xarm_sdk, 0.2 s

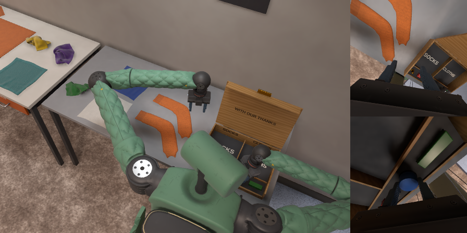R 439 -134 848, -22 22 -95, -71 -71 0, 46. L 579 199 1081, 0 0 -100, 34 -94 0, 60. Base. Camera -404 -72 2258, 58 23 -78, 42 -91 4
right.set_servo_cartesian([439.2, -133.9, 847.6, 179.8, 18.0, -45.0])
right.set_gripper_position(358)
left.set_servo_cartesian([579.2, 199.0, 1080.6, 179.8, 0.1, 19.9])
left.set_gripper_position(467)
base.move(0.0, 0.0, 0.0)

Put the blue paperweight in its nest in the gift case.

right.set_servo_cartesian([439.0, -133.7, 841.5, 179.8, 18.0, -45.0])
right.set_gripper_position(313)
left.set_servo_cartesian([579.4, 198.8, 1080.6, 179.9, 0.1, 19.9])
